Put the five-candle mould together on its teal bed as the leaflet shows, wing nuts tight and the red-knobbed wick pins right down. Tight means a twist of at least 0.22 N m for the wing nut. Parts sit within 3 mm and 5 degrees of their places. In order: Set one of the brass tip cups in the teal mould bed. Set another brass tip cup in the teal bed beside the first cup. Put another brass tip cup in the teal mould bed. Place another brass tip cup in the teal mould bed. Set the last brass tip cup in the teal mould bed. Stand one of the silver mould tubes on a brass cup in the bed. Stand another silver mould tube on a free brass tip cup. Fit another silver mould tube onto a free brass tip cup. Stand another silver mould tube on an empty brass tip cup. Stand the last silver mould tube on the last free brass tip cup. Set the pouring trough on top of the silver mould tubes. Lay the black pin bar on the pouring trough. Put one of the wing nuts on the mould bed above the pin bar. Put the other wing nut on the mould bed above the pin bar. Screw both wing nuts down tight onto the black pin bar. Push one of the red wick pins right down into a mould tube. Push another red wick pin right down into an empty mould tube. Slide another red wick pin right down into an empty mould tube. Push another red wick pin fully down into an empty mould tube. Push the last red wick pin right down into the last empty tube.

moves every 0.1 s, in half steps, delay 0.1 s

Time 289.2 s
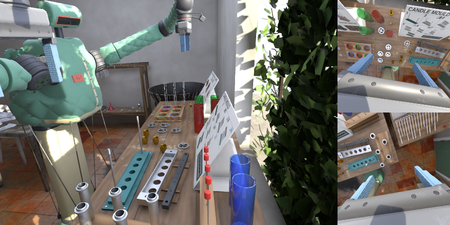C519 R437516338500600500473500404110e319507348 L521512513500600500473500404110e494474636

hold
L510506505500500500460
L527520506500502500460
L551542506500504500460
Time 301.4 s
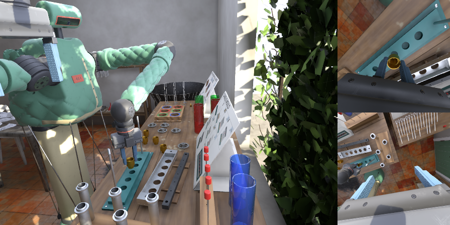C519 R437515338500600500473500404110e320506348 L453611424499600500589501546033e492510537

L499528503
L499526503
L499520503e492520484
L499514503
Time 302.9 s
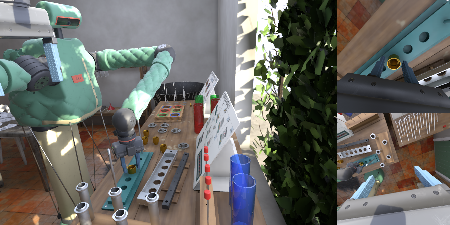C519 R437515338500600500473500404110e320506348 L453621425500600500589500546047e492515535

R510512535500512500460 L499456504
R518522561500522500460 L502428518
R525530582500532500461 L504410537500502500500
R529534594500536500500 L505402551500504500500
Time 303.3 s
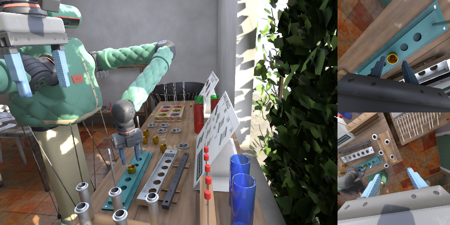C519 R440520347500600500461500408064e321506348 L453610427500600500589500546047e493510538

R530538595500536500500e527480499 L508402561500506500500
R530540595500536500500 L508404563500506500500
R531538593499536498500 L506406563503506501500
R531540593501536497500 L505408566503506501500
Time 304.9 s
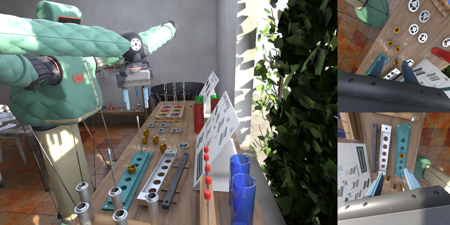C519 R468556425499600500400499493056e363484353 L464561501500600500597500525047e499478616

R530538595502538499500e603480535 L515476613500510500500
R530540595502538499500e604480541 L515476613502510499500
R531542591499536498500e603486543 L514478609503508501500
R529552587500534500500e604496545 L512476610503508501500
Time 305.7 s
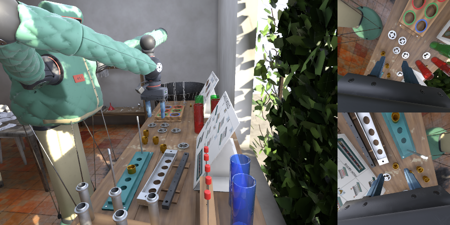C519 R481580461500600499408500540056e402479370 L470552548500600499599500511047e481484670

R508602531502512499500 L514476609502508499500e422536606
R507596527501510497500 L514476609502508499500e417538599
R507588521499510498500 L512476606502510499500
R503572516499508498500 L514474609500510500500
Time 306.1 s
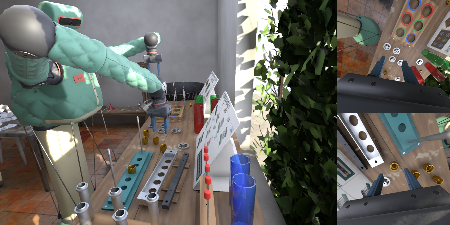C519 R483602468500600500413500549056e416488375 L474548572500600500600500504047e463491695

R501550510e534532518 L513474607500510500500
R499530504502502499500 L511474608502510499500
R498514501 L512476606502510499500
R497506497 L513476601503508501500
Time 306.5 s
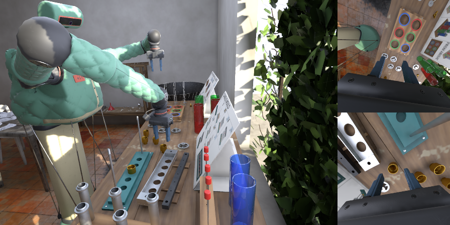C519 R484612470500600500414500552056e422494378 L477543596500600499600500496047e441503713

L513478595503508501500
L510482573502506499500
L507486552502504499500
L504490530
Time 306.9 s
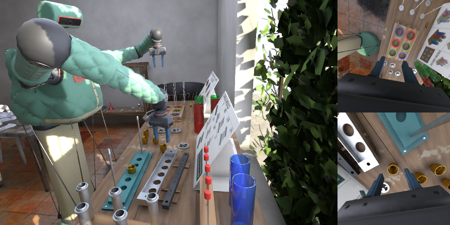C519 R484613470500600500414500551056e422495378 L479539614500600499600500491047e425513723

L501494515502502499500
L499496504
L498496501
hold
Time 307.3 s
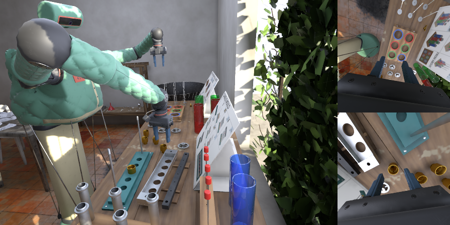C519 R484613470500600500414500551056e422495378 L480539618500600500599500489047e421515724

hold
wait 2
R495496497 L496496495
L496496493
hold
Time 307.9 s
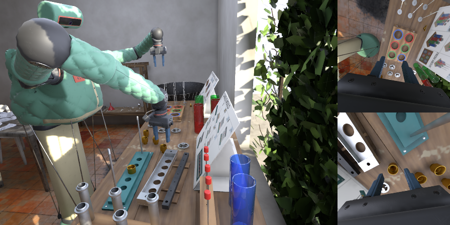C519 R484613470500600500414500551056e422495378 L480539617500600500599500489047e421515724

R497496499
hold
R497498499
R497510499
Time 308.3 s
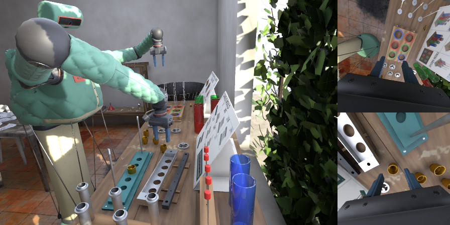C519 R484612470500600500414500551056e422495378 L480539617500600500599500489047e422515724

R499524498
R499536498e517538507
R501538497e509558497
R499530498e508554497
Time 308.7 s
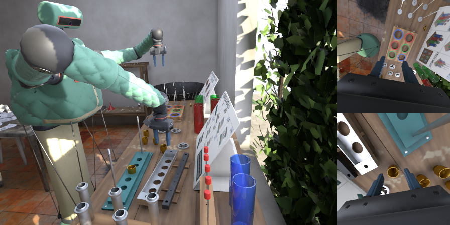C519 R484618470500600500414500551056e423499378 L480539617500600500599500489047e422515724

R499518498e509532503
R497506499e508514504
hold
hold
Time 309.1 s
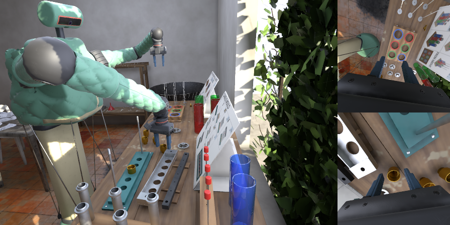C519 R484622470500600500414500551056e424505377 L480539617500600500599500490047e422515724

R497498499500500500466
hold
hold
hold
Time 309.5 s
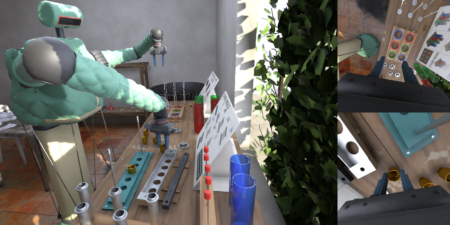C519 R484622470500600500414500551033e424505377 L480539617500600500599500490047e422515724

hold
hold
R497480499
R497460499
R493432492499502498500
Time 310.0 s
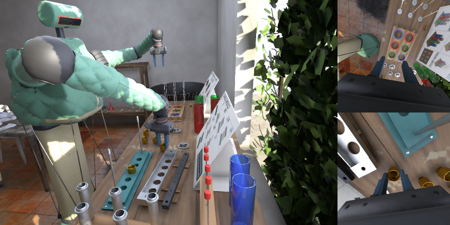C519 R484620470500600500414500551033e423505377 L480539617500600500599500490047e422515724

R487410481500504500500e466456482
R478400465500504500500e452450476
R470408453500506500500
R460424437500508500500
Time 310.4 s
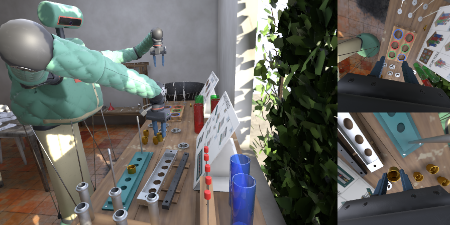C519 R481602465500600500416500554033e415496372 L480539617500600500599500489047e422515724

R453444423501510502500
R448472414501512502500e411500454
R443492407500514500500e408510457
R443506405498512501500e402526455
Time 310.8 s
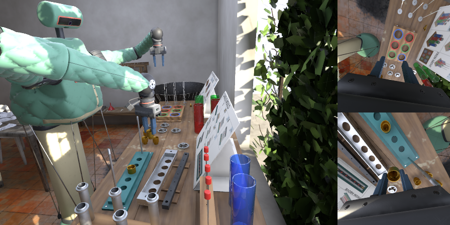C519 R471593448500600500420500560033e395493361 L480538617500600500599500490047e422515724

R444514409498512501500e400560453
R444522409500512500500e395562457
R444526409500512500500e398546467
R449528416500512500500
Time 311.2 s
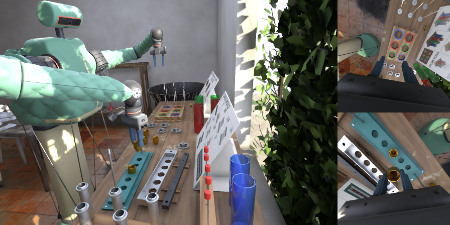C519 R460596429500600500426500567033e370502351 L480538617500600500599500490047e421515724

R454530425500510500500e418552483
R464528443498508501500
R475524462498506501500
R490516482
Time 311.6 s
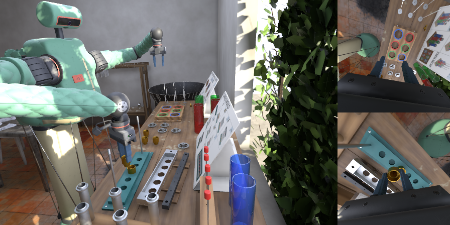C519 R451603414500600500431500572033e351512347 L480538617500600500599500490047e422515724

R496512495
hold
hold
hold
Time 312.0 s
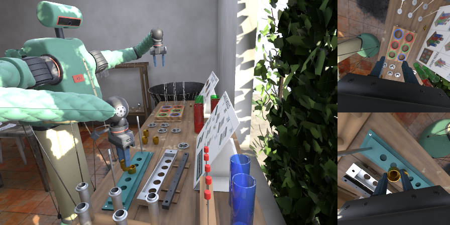C519 R450606413500600500431500573033e349513347 L480539617500600500599500489047e422515724

hold
hold
hold
hold
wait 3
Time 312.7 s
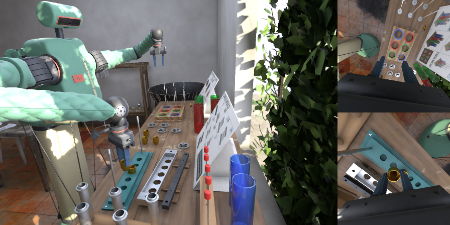C519 R450606413500600500431500573033e349513347 L480538617500600500599500490047e422515724

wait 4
R498508501
R500520500
R500526500
R500528500
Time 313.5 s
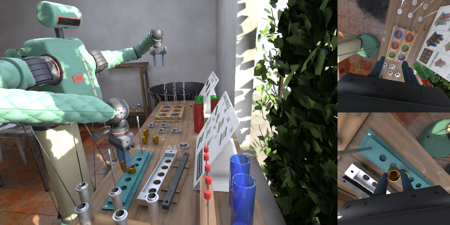C519 R450608413500600500431500573033e350514347 L480538617500600500599500490047e422515724

R500530500
R498530501
R498530501
R498528501
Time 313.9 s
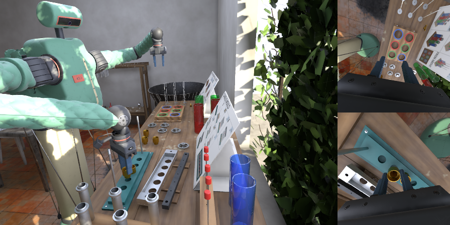C519 R451615413500600500431500573033e353515347 L480538617500600500599500490047e422515724

R498520501
R498514501
hold
hold
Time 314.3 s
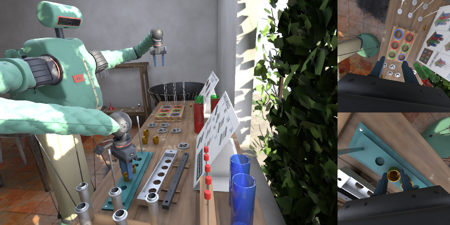C519 R451620413500600500431500573033e354517347 L480538617500600500599500490047e422515724

R497500499499500498513
hold
hold
hold
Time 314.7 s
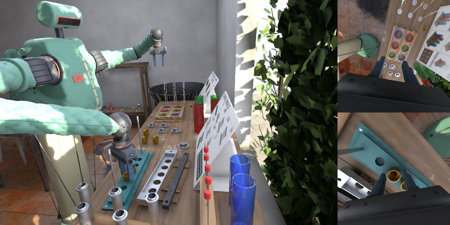C519 R451620413501600499431501573046e354517347 L480538617500600500599500490047e422515724

hold
hold
R498478501e507490502
R497454505e503482501 Le505492496
R499428522500502500500e504476501
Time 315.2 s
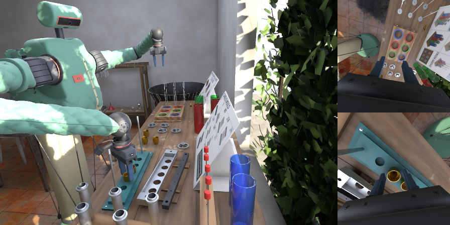C519 R451619413501600499431501573046e354516347 L480539617500600500599500490047e422515724

R499412542500504500510e518474504
R502408563500506500500e534470506
R506412574501506502500e549468509
R508412582501506502500e563460513
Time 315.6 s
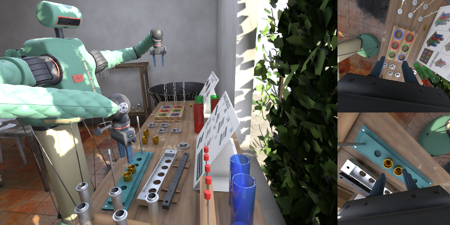C519 R451603421501600499433501574052e355511347 L480539617500600500599500490047e421515724

R506420580500508500500e565460516
R505414583500508500500e565456516
R502416582500506500500e566452520
R503422585502506499500e575454528
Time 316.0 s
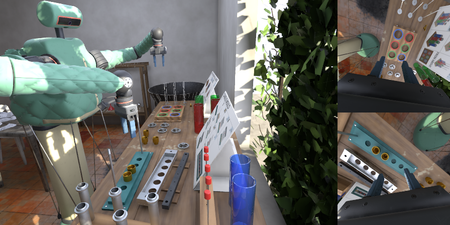C519 R453584438500600499437501578056e367502350 L480539617500600500599500489047e422515724

R507432589502508499500e584452535
R508454599501510502500e597456539
R506476606501510502500e610462550
R507506609500508500500e618476555
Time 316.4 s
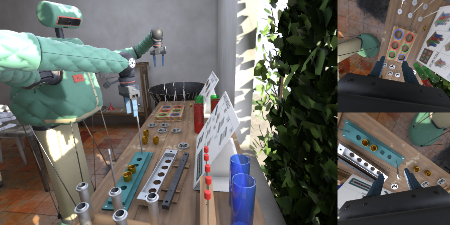C519 R455571458500600499442501582056e383492357 L480539617500600500599500490047e422515724

R506536599502508499500e611496555
R505568583502508499500e606520553
R503586565502506499500e594538547
R501598552502504499500e584552543
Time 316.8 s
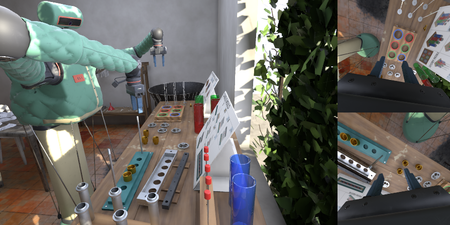C519 R457578480500600499447501585056e407489369 L480539617500600500599500489047e422514724

R501600548502504499500e578558543
R501602546502504499500e574562545
R502594544501504497500e567560543
R501576534501504497500
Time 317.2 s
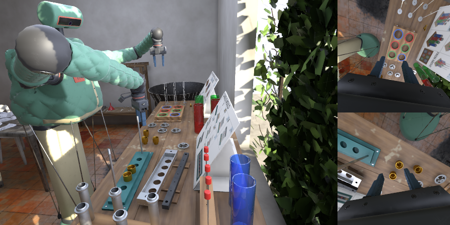C519 R458596490500600500450500587056e424500378 L480539617500600500599500489047e422515724

R498554520
R499534509
R498516501
R497506499
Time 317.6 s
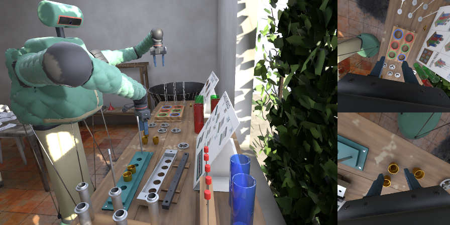C519 R458612496500600500452500588056e431509383 L480539617500600500599500490047e422514724

hold
hold
hold
hold
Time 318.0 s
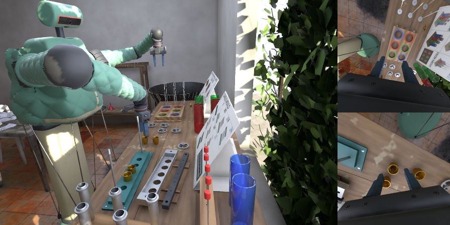C519 R458613496500600500452500588056e431510383 L480539617500600500599500490047e422514724

hold
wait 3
R495498497
hold
hold
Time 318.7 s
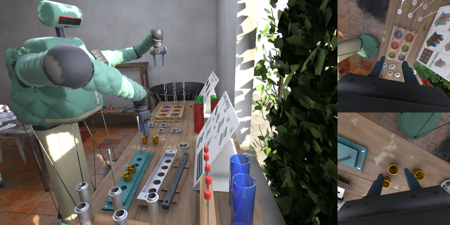C519 R458613496500600500452500587056e431510383 L480539617500600500599500490047e422514724

hold
R497512499
R497528499
R497536497
R497532497e510520509
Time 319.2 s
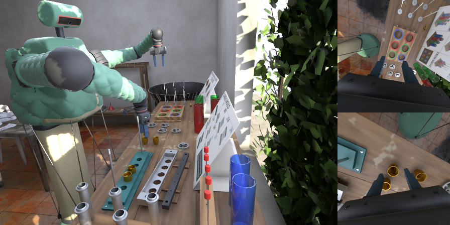C519 R458617496500600500452500588056e431512383 L480539617500600500599500490047e422514724

R497524497
R497512499
R497502499
hold
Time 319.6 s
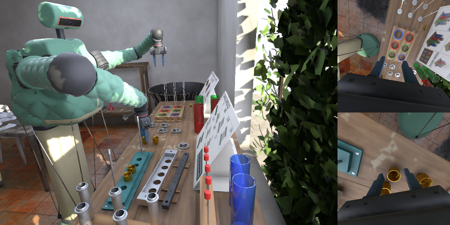C519 R458622496500600500452500588056e432515384 L480538617500600500599500489047e422515724

hold
R498498501500500500467
hold
hold
